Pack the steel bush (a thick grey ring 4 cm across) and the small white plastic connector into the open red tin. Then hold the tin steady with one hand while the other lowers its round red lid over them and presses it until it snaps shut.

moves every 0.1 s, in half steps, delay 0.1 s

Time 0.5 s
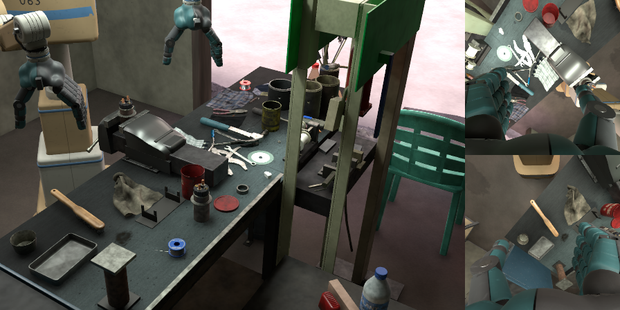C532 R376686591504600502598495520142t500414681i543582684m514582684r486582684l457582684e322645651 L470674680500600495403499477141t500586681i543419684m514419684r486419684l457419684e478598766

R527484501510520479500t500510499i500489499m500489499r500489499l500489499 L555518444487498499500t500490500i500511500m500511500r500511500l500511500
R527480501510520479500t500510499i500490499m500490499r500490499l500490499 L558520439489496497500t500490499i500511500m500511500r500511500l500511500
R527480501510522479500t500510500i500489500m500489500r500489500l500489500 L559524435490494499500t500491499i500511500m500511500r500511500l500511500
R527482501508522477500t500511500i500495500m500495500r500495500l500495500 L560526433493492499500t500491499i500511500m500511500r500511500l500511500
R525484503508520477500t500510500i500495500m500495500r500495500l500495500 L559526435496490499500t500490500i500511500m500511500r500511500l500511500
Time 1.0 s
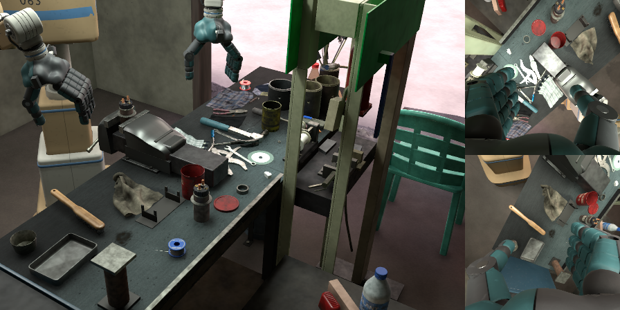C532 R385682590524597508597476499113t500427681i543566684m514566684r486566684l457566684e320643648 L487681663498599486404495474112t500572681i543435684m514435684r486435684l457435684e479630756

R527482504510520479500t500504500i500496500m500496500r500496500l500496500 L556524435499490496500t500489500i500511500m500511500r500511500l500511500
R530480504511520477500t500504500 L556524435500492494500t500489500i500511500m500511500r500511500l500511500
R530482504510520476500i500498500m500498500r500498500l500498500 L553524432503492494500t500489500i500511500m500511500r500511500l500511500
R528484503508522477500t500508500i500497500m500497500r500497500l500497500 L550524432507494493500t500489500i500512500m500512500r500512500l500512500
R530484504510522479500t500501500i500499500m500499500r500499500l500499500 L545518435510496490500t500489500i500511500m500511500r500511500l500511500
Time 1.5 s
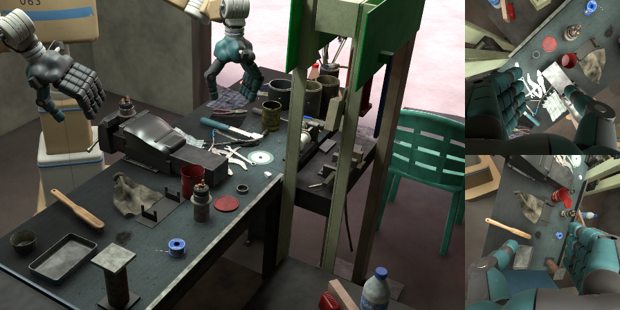C532 R395678590545589509588458477101t500434681i543562684m514562684r486562684l457562684e317645648 L504689644499599487406495467083t500559681i543451684m514451684r486451684l457451684e472646730

R528482505510520479500t500505500i500497500m500497500r500497500l500497500 L538512439511498489500t500489500i500505500m500505500r500505500l500505500
R525484505510518479500t500499500i500501500m500501500r500501500l500501500 L527506453508502489500t500488500i500505500m500505500r500505500l500505500
R523484505508516480500i500501500m500501500r500501500l500501500 L514500472507504490500t500497499i500503499m500503499r500503499l500503499
R517486506506514486500 L504494490t500490498i500507499m500507499r500507499l500507499
R511490506503510491500 Lt500496500i500501500m500501500r500501500l500501500
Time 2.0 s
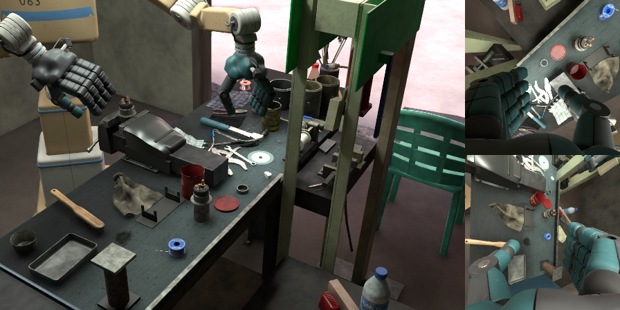C532 R403674590562578507573446457098t500437681i543561684m514561684r486561684l457561684e315650650 L513693631504600497405503468061t500547680i543460684m514460684r486460684l457460684e463640703

R506492506501504493500 L496494504t500494500i500502500m500502500r500502500l500502500
R500496506 Lt500498500i500498500m500498500r500498500l500498500
Lt500499500
hold
hold
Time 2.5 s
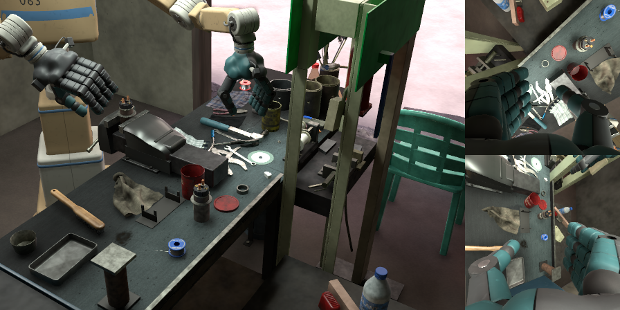C532 R405674590565576506569444454099t500436681i543561684m514561684r486561684l457561684e315652651 L513693630506600496405504468056t500542680i543461683m514461683r486461683l457461683e462640702

R496498504 L496498504
R496506504e506492491 L496506507e491496477
R496516504e506502491 L494514506e491506477
R496524504e506512491 L496524504e493516479
R497532503e506520491 L496530504e493522479
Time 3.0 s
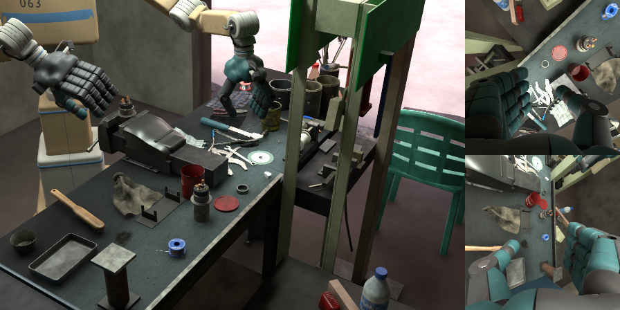C532 R405678590565576506569444455099t500436681i543561684m514561684r486561684l457561684e315656651 L513697630506600496406504468056t500542680i543461683m514461683r486461683l457461683e462644702

R497540503e506526494 L496538504e491530480
R496548504e506530494 L496546504e490532479
R496546504e506528494 L494544506e490532479
R497538506e506524494 L494536506e491528480
R497530506e506520491 L494528503e493524479
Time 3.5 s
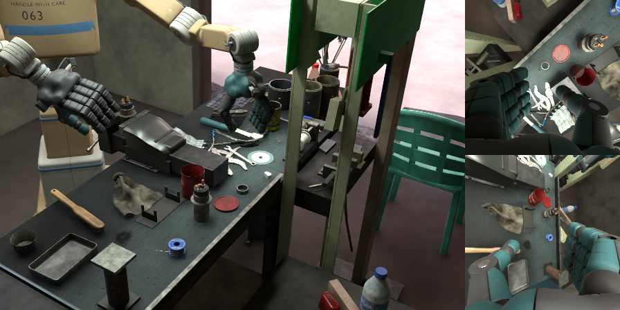C532 R405691590565576506569444455099t500436681i543561684m514561684r486561684l457561684e315668651 L513710630506600497406504468056t500542680i543461683m514461683r486461683l457461683e462656702

R496532504e506522491 L496530504e493526479
R497532503e506522491 L496532504e493528479
R497536503e506524491 L496536504e493528479
R497536503e506524491 L496534504e493528479
R496538504e504526493 L496536504e491530480
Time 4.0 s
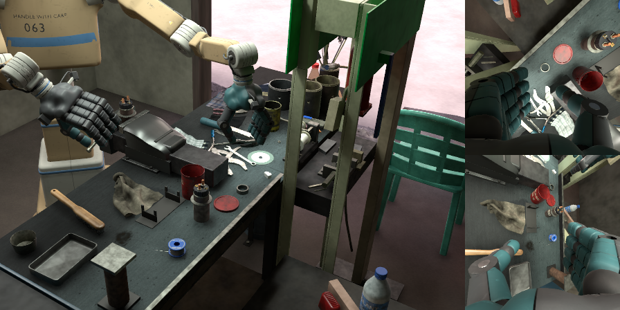C532 R405700590565576506569444455099t500436681i543561684m514561684r486561684l457561684e315676651 L513720630506600496406504467056t500542680i543461683m514461683r486461683l457461683e462665702

R496534504e504526493 L496534504e493528482
R496534504e506524491 L494532506e493528482
R496532504e506522491 L494530506e494528480
R497536503e506524491 L496534504e493528479
R497534503e506524491 L496534504e493528479
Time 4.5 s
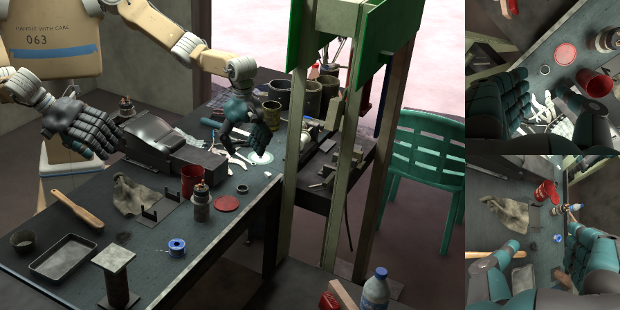C532 R405712590565576506569444455099t500436681i543561684m514561684r486561684l457561684e315690651 L513732631506600496406504467056t500542680i543461683m514461683r486461683l457461683e462678702

R497532503e506524491 L494532503e494528480
R496532504e506526491 L496532504e494530480
R496536504e506528491 L496534504e494530480
R497538503e504528493 L496536504e493532482
R497534503500500500500e506526491 L496532504e494530480
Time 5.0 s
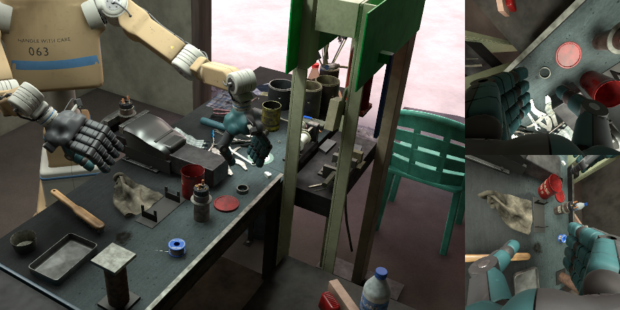C532 R405723590565576506569444455099t500436681i543561684m514561684r486561684l457561684e315701651 L513742630506600496406504467056t500542680i543461683m514461683r486461683l457461683e462689702

R497536503e506528491 L496534504e496532482
R497536503e506530491 L494534503e496532482
R496536504e504530493 L494536503e494534483
R496530504e506528491 L496530504e496530482
R497524503e504526490 L496522504e497528483
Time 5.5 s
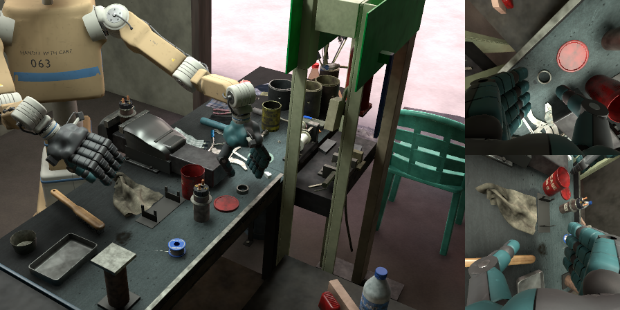C532 R405734590565576506569444455099t500436681i543561684m514561684r486561684l457561684e315713650 L513753630506600496406504468056t500542680i543461683m514461683r486461683l457461683e463700702

R497514503e506516489 L496514504e497520483
R497504503e506502491 Le497504483
hold
hold
hold
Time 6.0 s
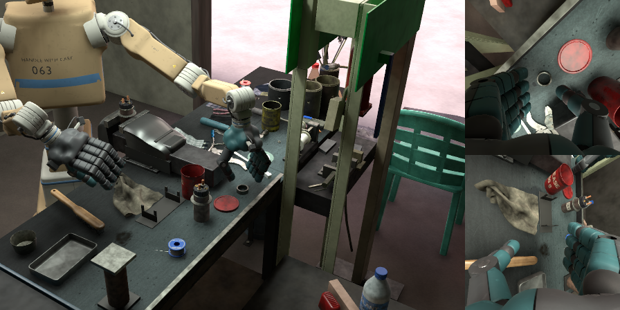C532 R405736590565576505569444455099t500436681i543561684m514561684r486561684l457561684e316716650 L513755631506600496406504467056t500542680i543461683m514461683r486461683l457461683e464704703

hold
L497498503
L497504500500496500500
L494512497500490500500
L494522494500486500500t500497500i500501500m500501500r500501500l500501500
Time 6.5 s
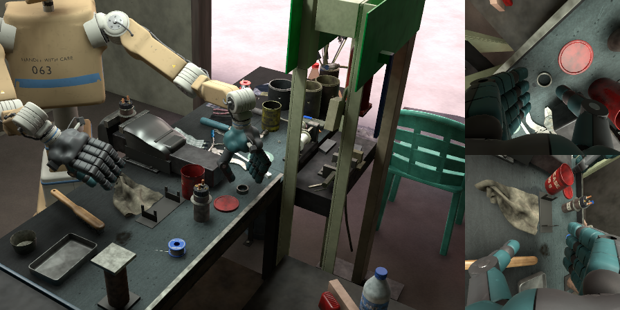C532 R405736590565576506569444455099t500436681i543561684m514561684r486561684l457561684e316716650 L513757630505600496406504465056t500542680i543461683m514461683r486461683l457461683e463704702

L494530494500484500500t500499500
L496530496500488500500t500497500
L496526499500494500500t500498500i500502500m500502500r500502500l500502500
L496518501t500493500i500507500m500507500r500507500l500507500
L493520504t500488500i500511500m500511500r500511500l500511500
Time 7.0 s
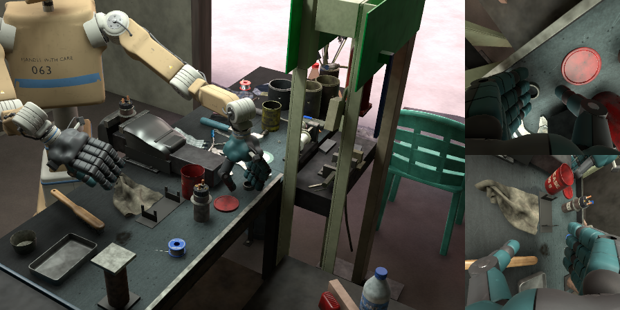C532 R405736590565576506569444455099t500436681i543561684m514561684r486561684l457561684e316716650 L513763628506600498410505456051t500540680i543463683m514463683r486463683l457463683e461704698

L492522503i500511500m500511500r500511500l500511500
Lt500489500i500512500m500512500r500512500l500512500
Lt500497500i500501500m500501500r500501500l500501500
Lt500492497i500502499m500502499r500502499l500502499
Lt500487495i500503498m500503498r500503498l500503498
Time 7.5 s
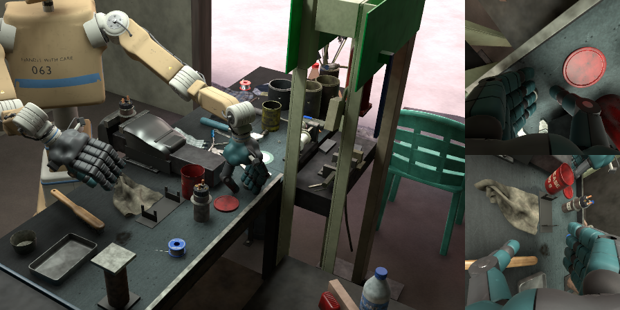C532 R405736590565576506569444454099t500436681i543561684m514561684r486561684l457561684e316716649 L513766628506600498410504456030t500528680i543472683m514472683r486472683l457472683e460705698

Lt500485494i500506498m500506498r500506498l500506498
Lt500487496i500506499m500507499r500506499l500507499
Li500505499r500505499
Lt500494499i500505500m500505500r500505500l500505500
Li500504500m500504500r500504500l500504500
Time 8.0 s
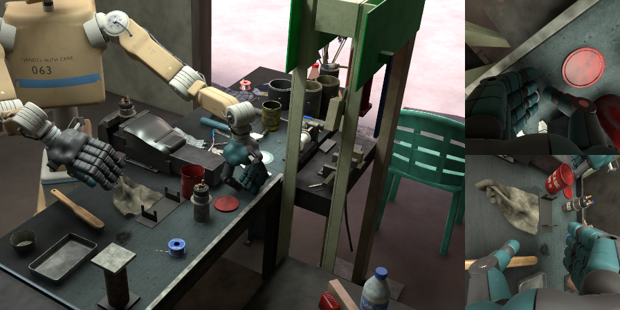C532 R405736590565576506569444454099t500436681i543561684m514561684r486561684l457561684e316716649 L513767628505600498410504456008t500513675i543479682m514479682r486479682l457479682e460705698

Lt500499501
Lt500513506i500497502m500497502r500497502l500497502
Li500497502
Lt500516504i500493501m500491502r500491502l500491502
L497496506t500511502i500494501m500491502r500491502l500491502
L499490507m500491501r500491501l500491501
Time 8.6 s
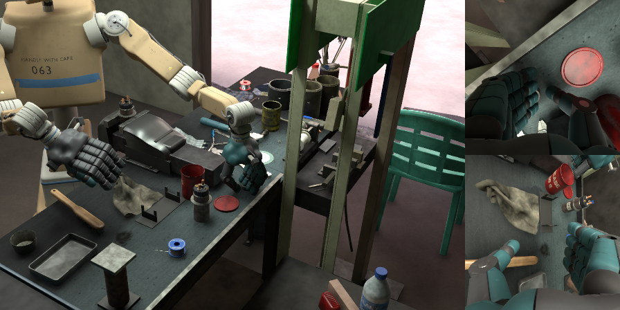C532 R405736590565576506569444454099t500436681i543561684m514561684r486561684l457561684e316716649 L512766628505600498410504456018t500522679i543478683m514478683r486478683l457478683e460705698

L499484507
L497476506t500505500i500498499m500493500r500493500l500493500
L497470506t500510500i500494499m500488500r500488500l500488500
L500470506t500515500i500489499m500482499r500482499l500482499
L501474507t500513500m500482499r500482499l500482499
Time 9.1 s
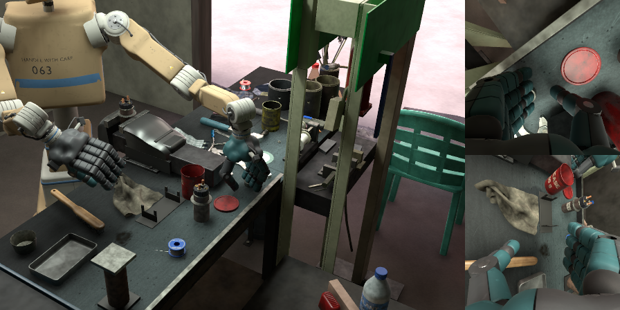C532 R405736590565576506569444455099t500436681i543561684m514561684r486561684l457561684e316716650 L513762628505600498410504456042t500533680i543465684m514465684r486465684l457465684e461704699

L501476507m500486499r500486499l500485499
L501480507i500502500m500491499r500491499l500491499
L500486506
L497492506m500498500r500498500l500498500
Lm500499500r500499500l500499500
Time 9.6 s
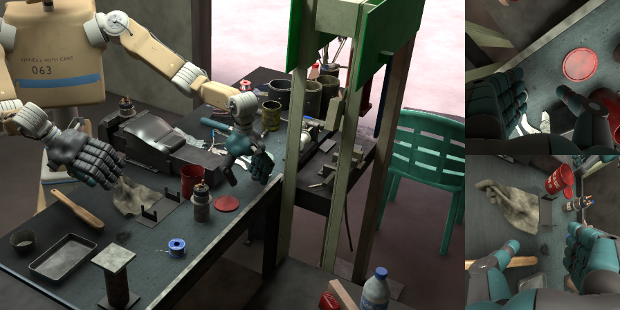C532 R405736590565576506569444455099t500436681i543561684m514561684r486561684l457561684e316716650 L515758629505600497410503456066t500543680i543451683m514451683r486451683l457451683e462702699

L496494504m500501500r500501500l500501500
Lm500502500r500502500l500502500
Lm500503500r500503500l500503500
Lm500504500r500504500l500504500
Lr500504500
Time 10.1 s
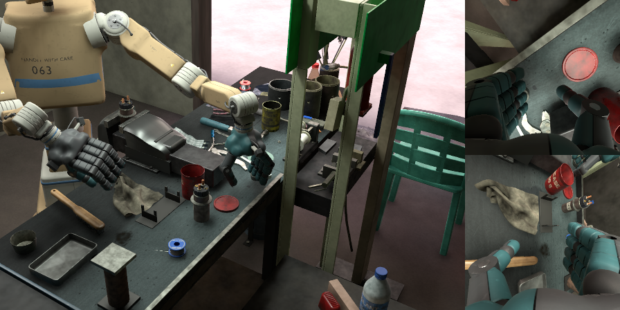C532 R405736590565576506569444455099t500436681i543561684m514561684r486561684l457561684e316716650 L515758629505600497410503456063t500544680i543455683m514455683r486455683l457455683e462702699

Lm500503500l500503500
Lr500503500
Lm500502500l500502500
hold
hold
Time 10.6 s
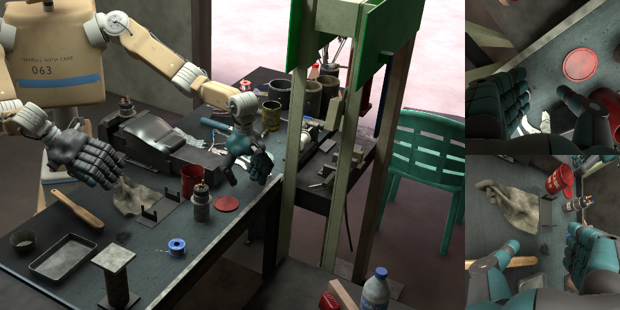C532 R405736590565576506569444455099t500436681i543561684m514561684r486561684l457561684e316716650 L515758629505600497410503456060t500544680i543458683m514458683r486458683l457458683e462702699

L493494504499496501500t500502500i500499500
L492494503499494501500t500507500i500493500m500494500r500494500l500493500
L489494500497490503500t500509500i500491500m500490500r500490500l500490500
L486492497496484504500t500502500i500498500m500495500r500495500l500495500
L486492494494480506500t500505500i500496500m500493500r500493500l500493500
